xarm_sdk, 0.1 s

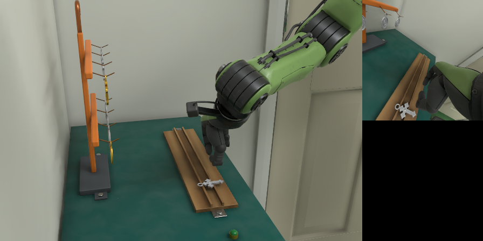R 367 -487 43, -1 -3 -100, -76 -65 3, 8, tips 17 30 106, 18 64 107, 7 43 74, -10 40 66. Camera 1008 -178 438, -79 -47 -40, -51 86 0
arm.set_servo_cartesian([366.8, -487.1, 43.0, 178.5, -0.7, -49.5])
arm.set_gripper_position(73)
arm.move_thumb(17.4, 30.4, 106.4)
arm.move_index(17.8, 64.0, 107.5)
arm.move_middle(6.7, 43.2, 73.9)
arm.move_ring(-9.8, 40.1, 65.7)

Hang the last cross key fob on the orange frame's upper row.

arm.set_servo_cartesian([402.8, -458.2, 42.6, 178.5, -0.7, -45.1])
arm.set_gripper_position(78)
arm.move_thumb(17.4, 30.3, 106.5)
arm.move_index(17.8, 64.1, 107.4)
arm.move_middle(6.6, 43.1, 74.0)
arm.move_ring(-9.8, 40.4, 65.6)
